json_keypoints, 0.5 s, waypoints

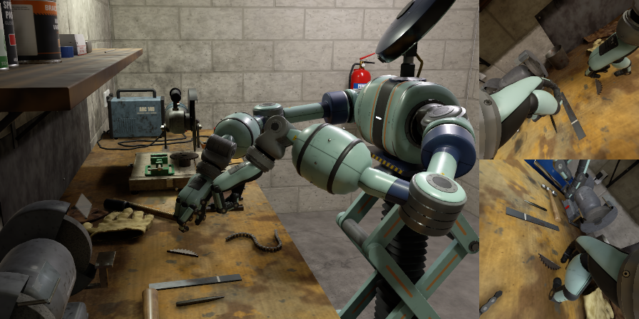R 666 137 911, 18 -12 -98, 60 80 2, 22, tips 16 21 107, 17 72 108, 7 43 74, -10 40 66. L 590 296 997, 2 0 -100, -100 -1 -2, 0, tips 33 -78 95, 28 -109 121, 5 -40 64, -10 -37 59. Camera 708 1219 1380, -15 -95 -26, -99 15 0
{"right": {"points": [643.8, 150.9, 1028.0, 653.1, 120.5, 910.4, 678.1, 153.7, 911.2], "thumb": [16.5, 21.2, 106.6], "index": [16.7, 72.3, 107.5], "middle": [6.6, 43.1, 74.0], "ring": [-10.1, 40.2, 66.2]}, "left": {"points": [587.0, 296.1, 1117.4, 579.6, 296.2, 997.2, 599.6, 296.4, 997.7], "thumb": [33.2, -77.6, 94.7], "index": [28.5, -109.4, 121.1], "middle": [5.2, -39.8, 63.6], "ring": [-10.0, -37.4, 58.7]}}

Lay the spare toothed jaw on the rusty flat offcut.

{"right": {"points": [660.8, 178.4, 980.4, 671.2, 149.6, 862.5, 695.5, 183.4, 863.7], "thumb": [16.4, 21.0, 106.6], "index": [16.5, 72.4, 108.0], "middle": [6.6, 43.1, 74.1], "ring": [-10.1, 40.4, 65.7]}, "left": {"points": [587.4, 295.8, 1117.9, 580.1, 295.9, 997.7, 600.1, 296.2, 998.2], "index": [28.4, -108.7, 121.6], "middle": [5.1, -39.9, 63.5], "ring": [-10.0, -37.1, 58.5]}}
